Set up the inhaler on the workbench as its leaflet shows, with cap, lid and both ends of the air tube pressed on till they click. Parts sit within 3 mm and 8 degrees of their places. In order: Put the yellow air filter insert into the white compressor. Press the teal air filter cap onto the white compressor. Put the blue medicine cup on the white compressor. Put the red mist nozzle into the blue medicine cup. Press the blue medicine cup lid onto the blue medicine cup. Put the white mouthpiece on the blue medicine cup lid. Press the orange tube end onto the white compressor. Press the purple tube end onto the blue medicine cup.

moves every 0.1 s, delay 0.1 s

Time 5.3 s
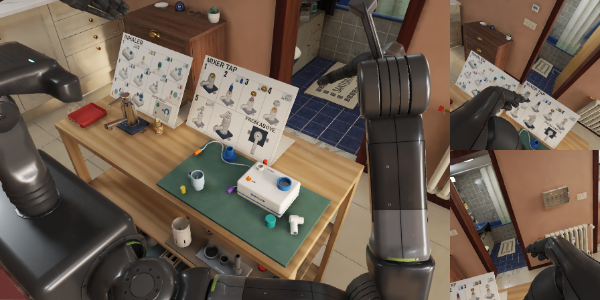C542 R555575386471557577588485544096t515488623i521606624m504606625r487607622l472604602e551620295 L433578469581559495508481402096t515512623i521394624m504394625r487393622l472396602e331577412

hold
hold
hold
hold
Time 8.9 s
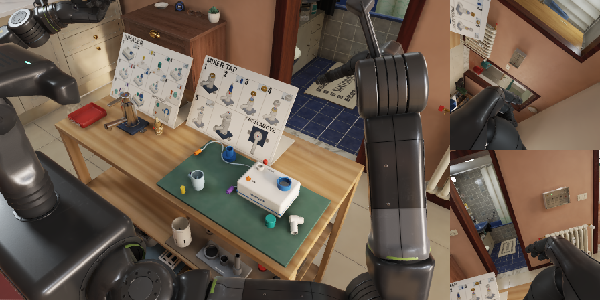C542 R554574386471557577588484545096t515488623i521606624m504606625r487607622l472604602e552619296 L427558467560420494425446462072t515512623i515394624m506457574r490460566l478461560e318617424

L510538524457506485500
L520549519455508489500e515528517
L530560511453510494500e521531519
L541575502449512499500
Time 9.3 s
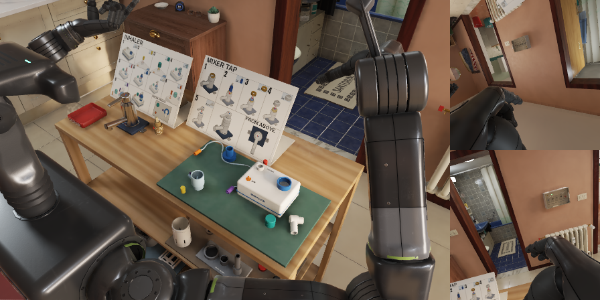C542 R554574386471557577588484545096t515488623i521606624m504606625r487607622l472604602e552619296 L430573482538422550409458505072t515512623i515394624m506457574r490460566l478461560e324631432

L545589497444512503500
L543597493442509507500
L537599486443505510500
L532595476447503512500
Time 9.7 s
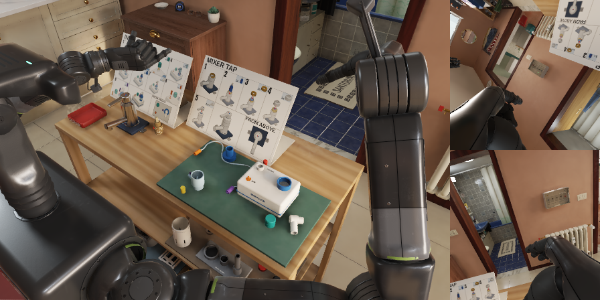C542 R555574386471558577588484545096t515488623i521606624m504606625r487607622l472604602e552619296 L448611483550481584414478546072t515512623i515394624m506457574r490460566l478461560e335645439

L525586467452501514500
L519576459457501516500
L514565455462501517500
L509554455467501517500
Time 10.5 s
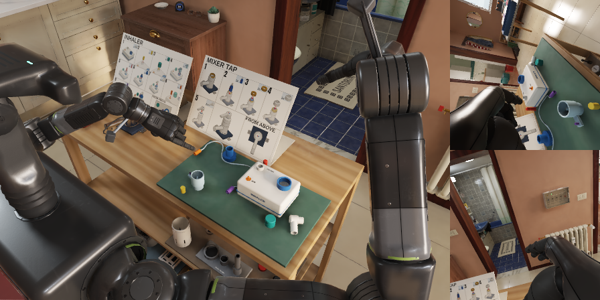C542 R555574386471558577588484545096t515488623i521606624m504606625r487607622l472604602e552619296 L462673449531586541418503557072t515512623i515394624m506457574r490460566l478461560e357662445

L496516478489500510500
L497511484493500507500
L498506491496500503500
L499503496498500501500
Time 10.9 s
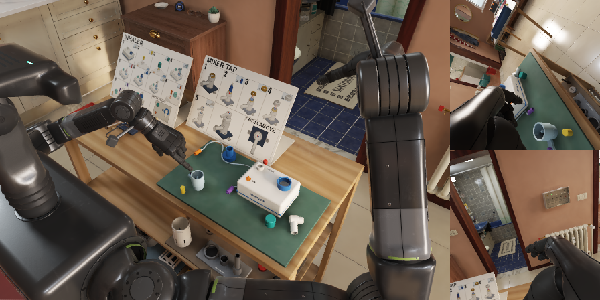C542 R555574386471557577588484545096t515488623i521606624m504606625r487607622l472604602e552619296 L460680439518595526418500557072t515512623i515394624m506457574r490460566l478461560e362664446

hold
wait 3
L499501500
L498502500
hold
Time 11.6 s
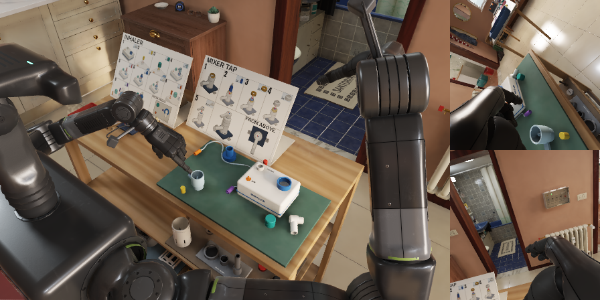C542 R555575386471557577588484545096t515488623i521606624m504606625r487607622l472604602e552619296 L460681437517596524418500557072t515512623i515394624m506457574r490460566l478461560e363664446

L499501500
hold
hold
L499503500t500495501i500505501
L499506501t500489502i500511502
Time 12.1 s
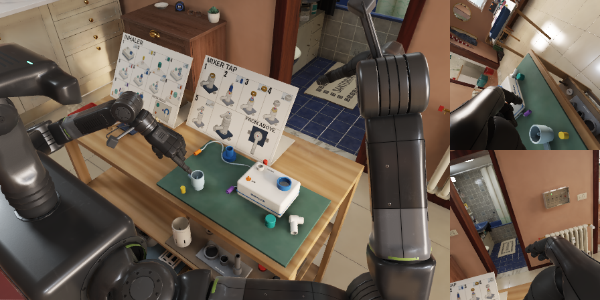C542 R555574386471557577588484545096t515488623i521606624m504606625r487607622l472604602e552619296 L460681438517596524418500557071t515512623i515395624m506457574r490460566l478461560e362664445

L500508501t500488501i500512501
L500509501t500488500i500513500
L500510501t500490500i500511500
L500511502t500489500i500512500
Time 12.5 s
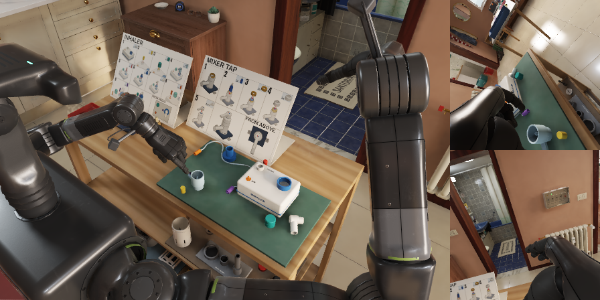C542 R555574386471557577588484545096t515488623i521606624m504606625r487607622l472604602e552619296 L460684438517596524418500557050t515498625i515409625m506457574r490460566l478461560e362665445

L500512502t500488500i500512500
L500512501t500490500i500506500
L500513501t500492500i500505500
L500514501t500495499i500509499m500500499r500500499l501500499
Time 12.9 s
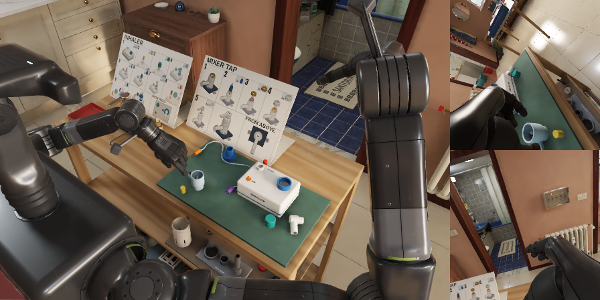C542 R555574386471557577588484545096t515488623i521606624m504606625r487607622l472604602e552619296 L461689439517596524418500557029t515483625i515423625m506457574r490460566l478461560e361667444

L501514502t500501500i500502500m500499500r499500500
L501514502t500497500i500503500m500499500
L500514501t500499500i500497500m500500501
L500513501t500499500
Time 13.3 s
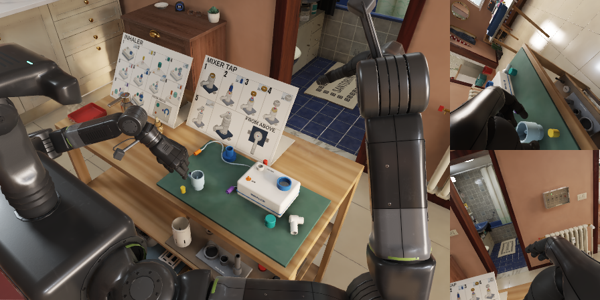C542 R555574386471557577588484545096t515488623i521606624m504606625r487607622l472604602e552619296 L461695439517596524418500557023t515480625i515428625m506456574r490460566l479461559e361669442

L500513502r501500500
L500512502
L500511501
L500510501l500500501
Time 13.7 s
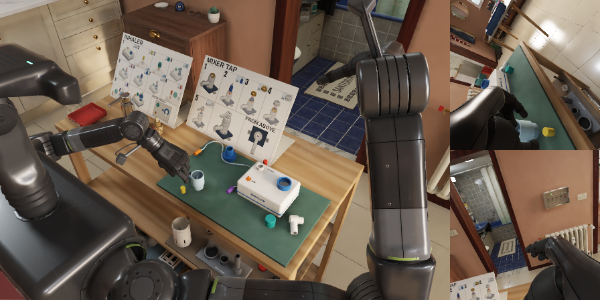C542 R555574386471557577588484545096t515488623i521606624m504606625r487607622l472604602e552619296 L462700440517596524418500557024t515480624i515426625m506456575r490460566l479461559e360671441

L500509501
L500508501
L500507501
L500505500
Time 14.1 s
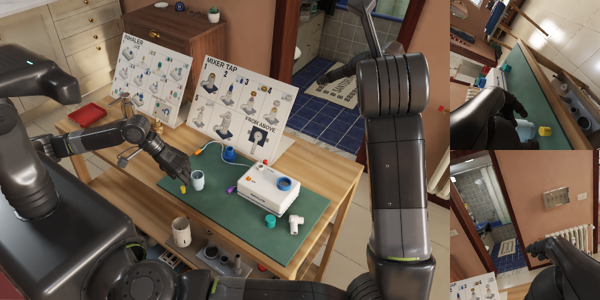C542 R555574386471557577588484545096t515488623i521606624m504606625r487607622l472604602e552619296 L462703440517596524418500557024t515480624i515426625m506456575r491460566l479461560e360672440

L499503500
hold
hold
hold
L500509501t500495500i500504500
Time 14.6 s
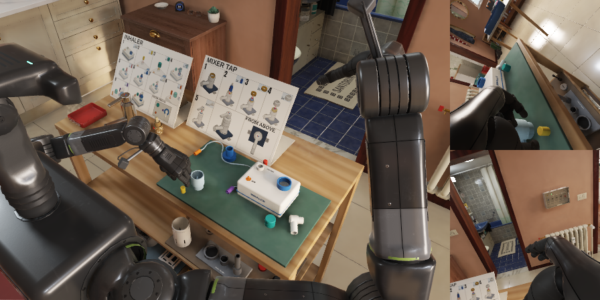C542 R555574386471557577588484545096t515488623i521606624m504606625r487607622l472604602e552619296 L462704441517596524418500557024t515480624i515426625m506456575r491460566l479461560e360672440

L501518503
L501520503t500495500i500504500
L500516502t500496500i500504500
L500513501t500496500
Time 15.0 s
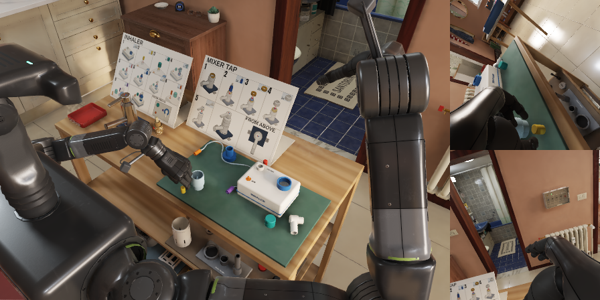C542 R555575386471557577588484545096t515488623i521606624m504606625r487607622l472604602e552619296 L462709441517596524418500557017t515475624i516430625m506456575r491460566l479461560e360674439

L500510501t500496500i500504500
L500506501t499496500i499504500
Lt499496500i499504500
Lt500496500i500504500
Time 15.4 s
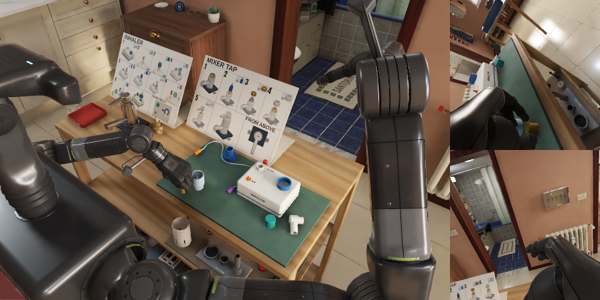C542 R555574386471557577588484545096t515488623i521606624m504606625r487607622l472604602e552619296 L463713442517596524418500557010t515470625i515434625m506456575r491460566l479461560e360675438

Lt500495500i500505500
L499501500t500495500i500505500
L499499500t500499500i500501500
L499485500t501495498i501505498m500500498r500500499l500500499
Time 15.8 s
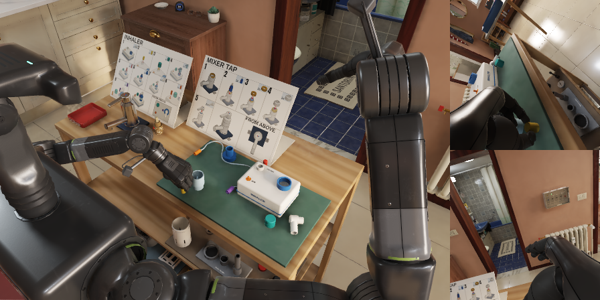C542 R555574386471557577588484545096t515488623i521606624m504606625r487607622l472604602e552619296 L463713442517596524418500557004t515466625i515438626m506456575r491460566l479461560e360675438

L500468500t501491497i501509497m500500497r500500497l500500497
L506457501500501500500i501508497m500500497l501500497
L515456502t501491497i501508498m500500497r500500497l501499497
L531468505500502500500m500500497r500500497l501499497
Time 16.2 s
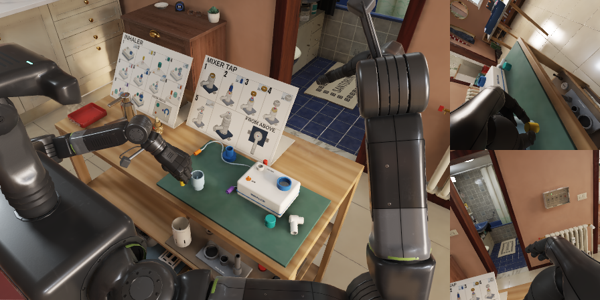C542 R555574386471557577588484545096t515488623i521606624m504606625r487607622l472604602e552619296 L464701442517596524418500557003t515466624i515439625m506456572r491460564l479461557e362672441

L544483508m500500497
L552492508500501500500m500500497r499500497l500500498
L554495508500501500500
L553496508m500500497r500499497l500500498
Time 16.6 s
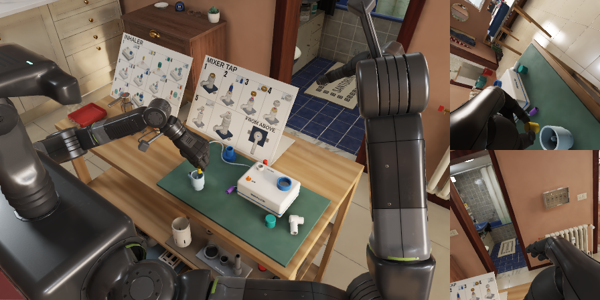C542 R555575386471558577588484544096t515488623i521606624m504606625r487607622l472604602e552619296 L481692445517596524419500559003t515465624i515439625m507456568r490460560l479460554e382670445

L552496508501501499500
L552496509501501499500t501492498m500500497r500499498l500499498
L552497509500501499500
L552497509500501499500m500499498r499499499
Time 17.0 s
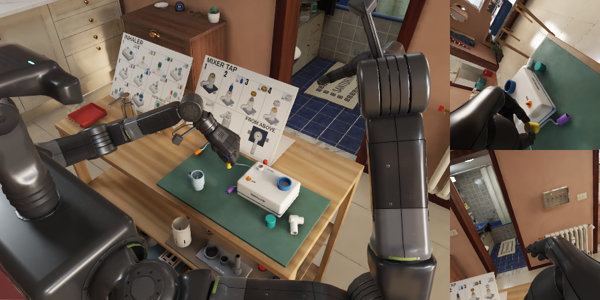C542 R555575386471558577588485544096t515488623i521606624m504606625r487607622l472604602e552619296 L504690448517596523420500560003t515465624i515439625m507456565r490459557l479460552e406666444

L550498508501501499500
L538504506
L522511504m500500499r500498499l500499499
L508510503501500499500
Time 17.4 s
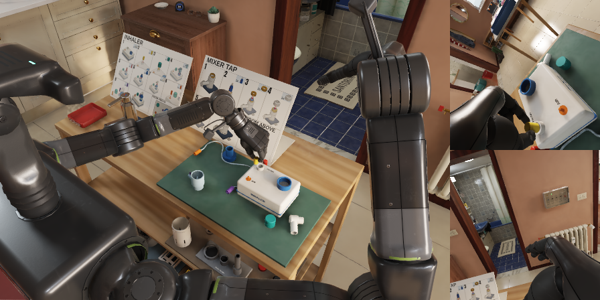C542 R555575386471557577588485544096t515488623i521606624m504606625r487607622l472604602e552619296 L526689451517596523421500562003t515465624i515439625m507455563r490458557l478459551e427657438

hold
hold
hold
L498502500499500498500
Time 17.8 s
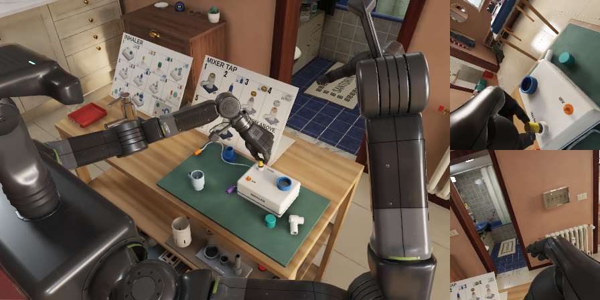C542 R555574386471558577588484545096t515488623i521606624m504606625r487607622l472604602e552619296 L528691452518596523421500562003t515465624i515439625m507455563r490457556l478458551e429657436

L497502501497500497500
L497503501
L498505501
L499507500
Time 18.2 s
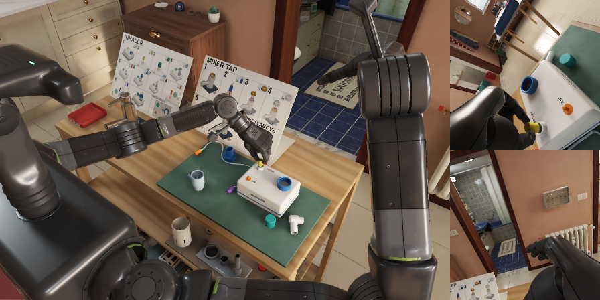C542 R555575386471557577588485545096t515488623i521606624m504606625r487607622l472604602e552619296 L528692452520596521421503562003t515465624i515439625m507455563r490457556l478458551e428658436

L499506499
L499505499
L499505500
L498505500
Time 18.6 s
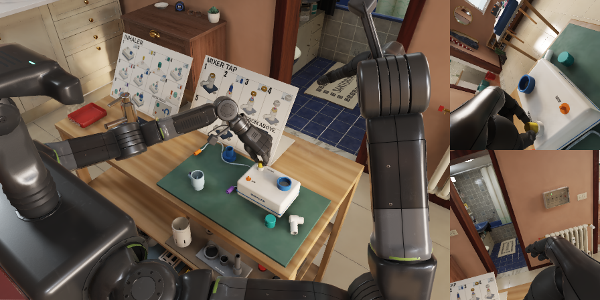C542 R555575386471557577588485545096t515488623i521606624m504606625r487607622l472604602e552619296 L528694452520596521421503562003t515465624i515439625m507455563r490457556l478458551e428659436

L498505500
hold
hold
Lt501494498i501506498
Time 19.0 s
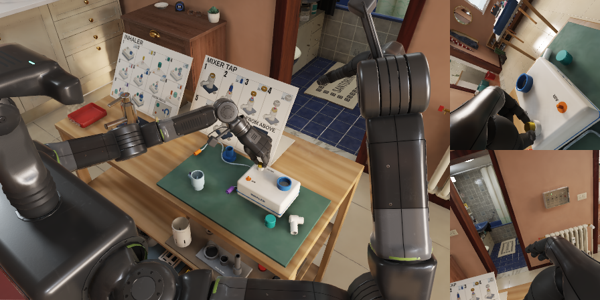C542 R555575386471557577588484545096t515488623i521606624m504606625r487607622l472604602e552619296 L527696452520596521421503562003t515465624i515439625m507455563r490457556l478458551e428660436

Lt500498499i500502499
L499501500t500501500i500499500
Lt500501500i500499500
Lt500502500i500498500
Lt500502500i500498500
Lt500506500i499495500m500500502r500501501l500501501
Lt500511500i499490500r500501502
Lt500511500i500491500m500501507r500502506l500501504
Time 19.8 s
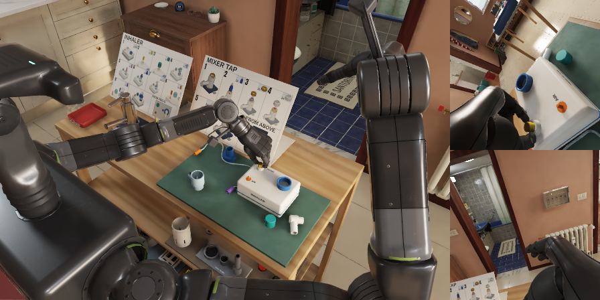C542 R555575386471557577588485545096t515488623i521606624m504606625r487607622l472604602e552619296 L528696452520596521421503562010t515469624i515435625m507455563r490457556l478458551e428660436

Lm500500506r500501504l501503505
Lm499500506r500501506l501501506
Lm499501505r500501505
L498498500m500501504r500501503l500499503
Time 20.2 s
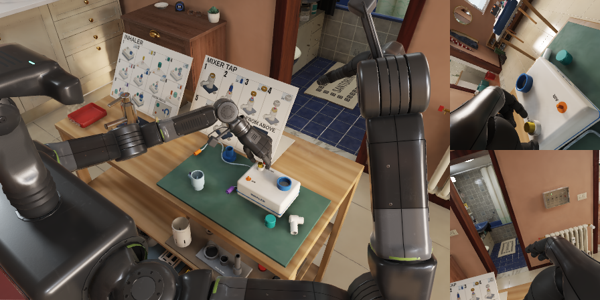C542 R555575386471557577588485545096t515488623i521606624m504606625r487607622l472604602e552619296 L528696452520596521421503562024t515480624i515426625m507456570r490459561l478461555e428660436

L494486498500499499500m500500502r500500502l500500502
L487474497500498499500
L471475497499496498500
L456482497498493497500
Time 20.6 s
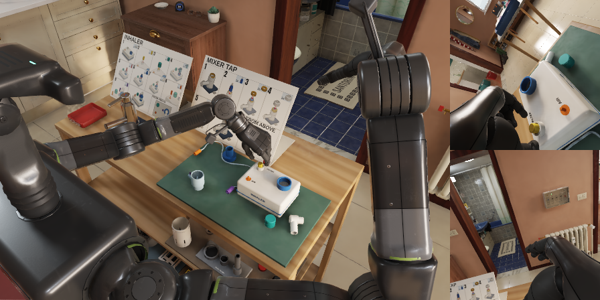C542 R555575386471557577588485545096t515488623i521606624m504606625r487607622l472604602e552619296 L525690452521595521420504561025t515480624i515426625m506456574r490460566l478461560e425660438

L448488497497491496500
L447488497496491496500
L447489497496491496500
L448489497497491496500
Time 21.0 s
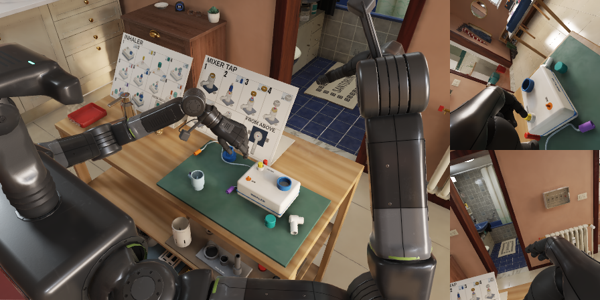C542 R555574386471557577588484545096t515488623i521606624m504606625r487607622l472604602e552619296 L506683451524595521414510551025t515480624i515426625m506456574r490460566l478461560e403667444

L448489496497491497500
L448489497497491497500
L447489497497491496500
L447489497497491496500
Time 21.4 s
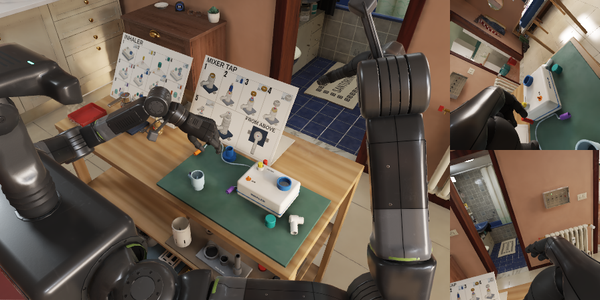C542 R555575386471557577588485545096t515488623i521606624m504606625r487607622l472604602e552619296 L484678449527594521409517538025t515480624i515426625m506456574r490460566l478461560e381670445

L451490497497492497500
L458491498497493497500
L470494499498495498500
L482497499499497499500
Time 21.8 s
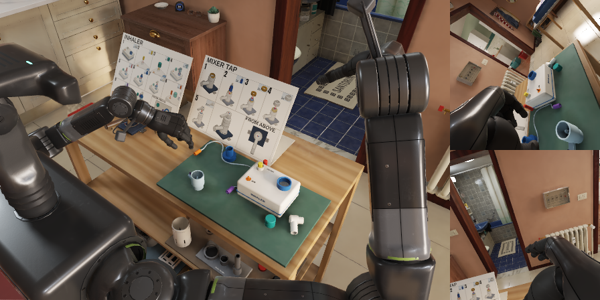C542 R555574386471557577588484545096t515488623i521606624m504606625r487607622l472604602e552619296 L464673448530593521406524526025t515480624i515426625m506456574r490460566l478461560e358668442

Le491492501
L498501500
hold
hold
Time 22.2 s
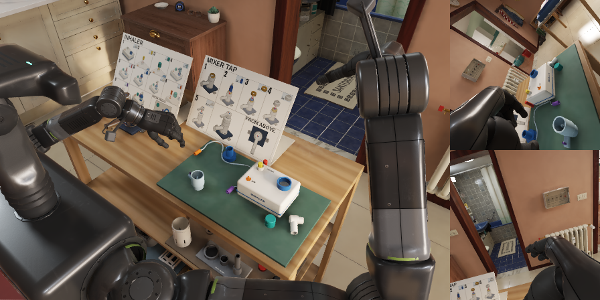C542 R555574386471557577588484545096t515488623i521606624m504606625r487607622l472604602e552619296 L459672448530593521406525523025t515480624i515426625m506456574r490460566l478461560e352665441

hold
Ri499500500m500493500r500499500
Ri497500500m500467494r500480501l501492504
Ri495500500m501445473r501448487l503463506
Rm502451457r502439457l507440486
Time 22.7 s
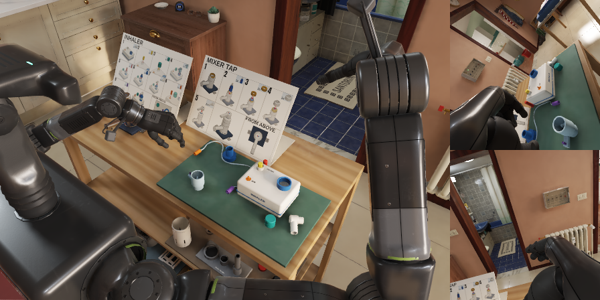C542 R555574386471557577588484545096t515488623i520606624m504592625r487600622l472602603e552619296 L459672448530593520406525523025t515480624i515426625m506456574r490460566l478461560e352665441

Ri497500500m502475462r502461448l506449460
Rm501493480r502488463l506477456
Rm500498493r501499489l501496476
Rm500500495r500500498l500500492
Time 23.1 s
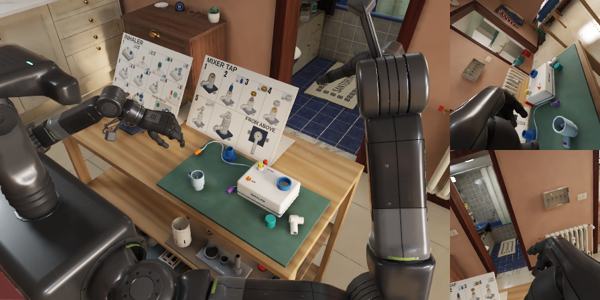C542 R555574386471557577588484545072t515488623i515605624m506544579r490540571l479538571e552619296 L459672448530593520406525523025t515480624i515426625m506456574r490460566l478461560e352665441

Rr500500498
R498501501l500500498
R495502503501498500500r500500498l500500498
R492503505501495501500l500500498
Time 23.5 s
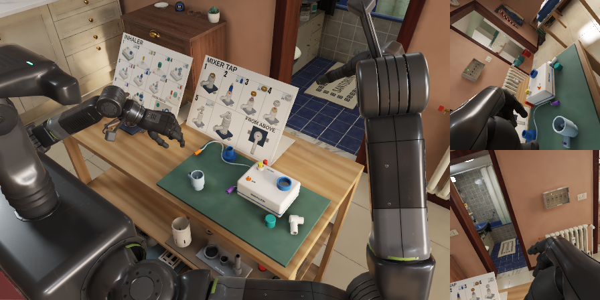C542 R555574386471557577588484545072t515488623i515605624m506544574r490540568l479538562e552619296 L459672448530593520406525523025t515480624i515426625m506456574r490460566l478461560e352665441

R488504508502493501500e500499501
R484504511503492502500e500499501
R479505512504490502500l500501499e501503503
R475506514505487504500e500504503
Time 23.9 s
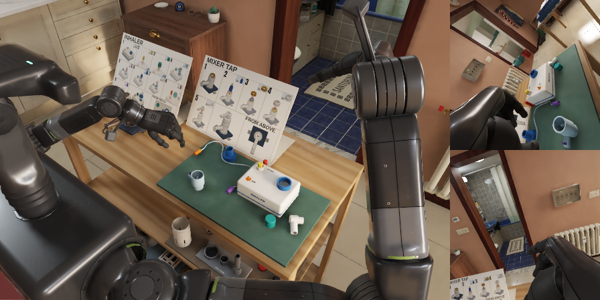C542 R550575390463555575584485552072t515488623i515605624m506544574r490540567l479538560e552620296 L459672448530593520406525523025t515480624i515426625m506456574r490460566l478461560e352665441

R471506515506486505500e501504503
R469507514506485507500e501506504
R465504513508483509500e501507503
R464505512509483511500e501509502
